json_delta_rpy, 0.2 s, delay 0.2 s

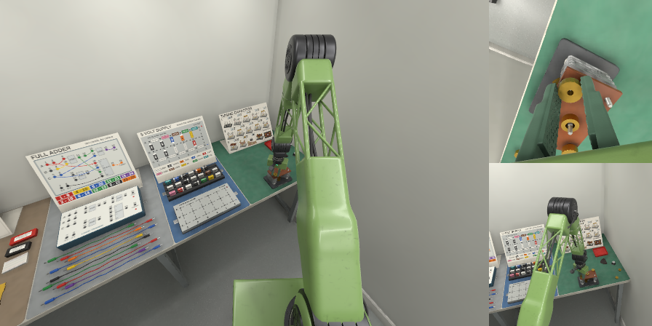R 779 -13 92, 1 0 -100, 35 93 0, 25. Base. Head -1 44. Camera 22 193 919, 72 -1 -69, -2 -100 0

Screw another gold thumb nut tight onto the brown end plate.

{"arm": {"rotation": {"roll": 0.0, "pitch": 0.0, "yaw": -4.3}, "grip": 0.16}}
